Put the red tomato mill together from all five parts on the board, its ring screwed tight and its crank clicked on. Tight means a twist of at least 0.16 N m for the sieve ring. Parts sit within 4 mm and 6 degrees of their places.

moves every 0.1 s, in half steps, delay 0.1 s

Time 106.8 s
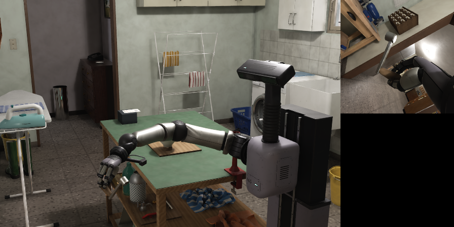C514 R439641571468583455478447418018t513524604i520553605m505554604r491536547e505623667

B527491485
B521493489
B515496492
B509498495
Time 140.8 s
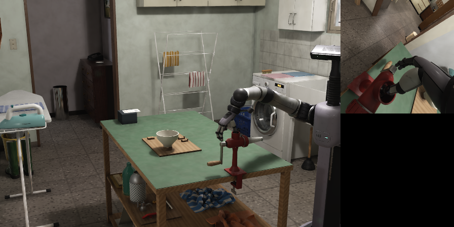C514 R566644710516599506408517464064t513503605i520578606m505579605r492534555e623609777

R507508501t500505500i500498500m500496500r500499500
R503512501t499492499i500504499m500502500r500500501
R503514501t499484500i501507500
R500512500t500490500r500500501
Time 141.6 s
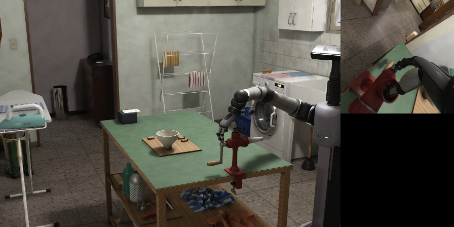C514 R567645710516599506408517464067t512499605i520578606m505578605r492534556e623609778

R494504496i500508499m500508500
R496504495i500508499m500508500
Ri500509498
Ri500510498
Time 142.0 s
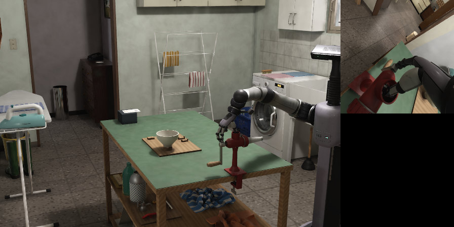C514 R566645710516599506408517464073t512495605i519579606m505582605r492534556e623609777

Ri500511497
Ri501512497
Ri501513496
R497502497i501502499m501507500
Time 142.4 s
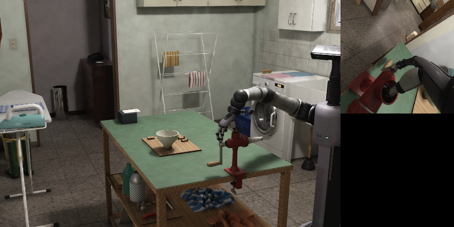C514 R566645710516599506408517464077t512495605i520589604m505581605r492534556e623609777

R499486498i500495501m501509500
R499466498t500503500i500497501m500499500
R501448497t500511500i500492500m500490500
R502438504i500493499m500489500
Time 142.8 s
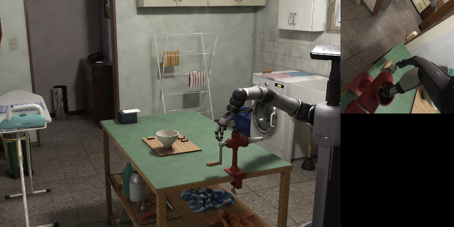C514 R565643710516598506408517464074t512497605i520583606m506583606r492534556e624609776

R492444526500504504500t500509500i500493499m500489500e506488504
R476456553499508512500t500510499i500492499m500488499e492484545
R459478583497512517500t500510500i500489500m500488500e481484588
R448500603497514521500t500510500i500489500m500488500e477490612
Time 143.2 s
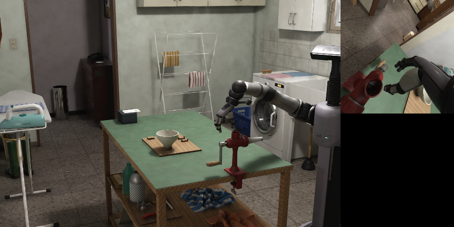C514 R562634715513599505407514467047t512510605i520572605m506568605r492534556e625607776

R444516612495514522500t500509500i500488500m500495500
R439526612495514522500t500503500i500495500m500495500
R438530608496512520500t500504500i500494500
R435530607496512520500t500504499i500498499m500496499
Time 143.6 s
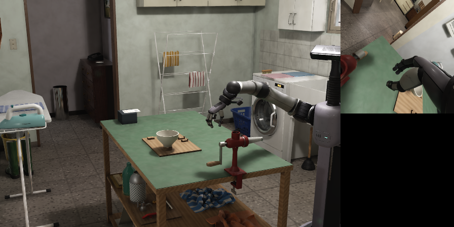C514 R552637734500600502403500475029t512519605i520560606m506559606r492534556e621606795

R431528604498512519500t501514496i499493498m499493497r500500498e493528571
R426528602497510517500t500501500i500499500m499500500r500501500
R420526599498510514500m500502501r500501500
R414524595497510512500r500500501
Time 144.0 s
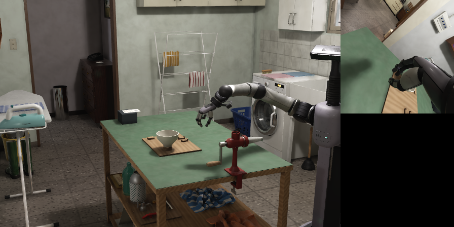C514 R539642752489599500402490481018t513526603i519556605m505555604r492534555e620610808

R410522592499510512500
R409524590499510512500
R415530592498514514500
R422536593497516517500
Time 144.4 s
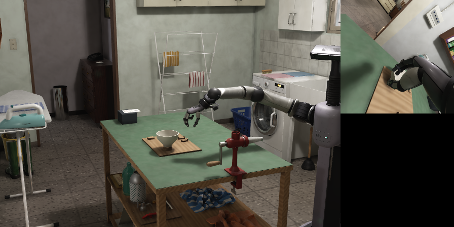C514 R523647769483599500402483487023t512522605i520557605m505557605r492534556e618615810

R433536588497518517500
R446534578497516517500
R462526557498512514500
R478518539498508510500
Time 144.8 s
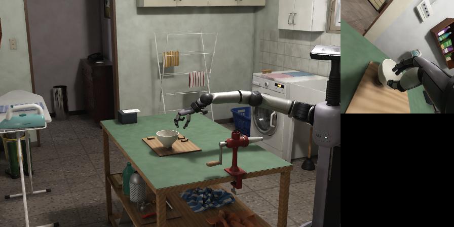C514 R510654785473596500404473498023t512521605i520557605m505557605r492534556e616622809

R490508522
hold
R501498502501502502500
hold
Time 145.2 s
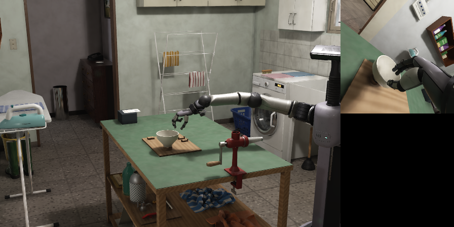C514 R508655787471596499404471500023t512521605i520557605m505557605r492534556e616623809

hold
hold
R502514499e497514503
R500530500
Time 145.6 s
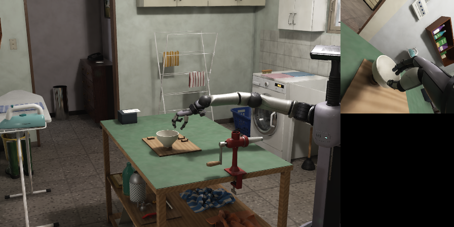C514 R508655787471596500404471500023t512521605i520557605m505557605r492534556e616623809

R501542502
R500544500
R502542499
R502536499
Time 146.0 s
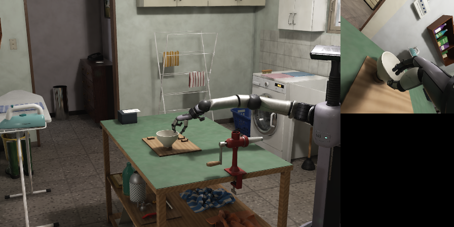C514 R508662787471596500404471500023t512521605i520557605m505557605r492534556e615626810

R503524501
hold
hold
R504498498t500505500i500496500m500496500
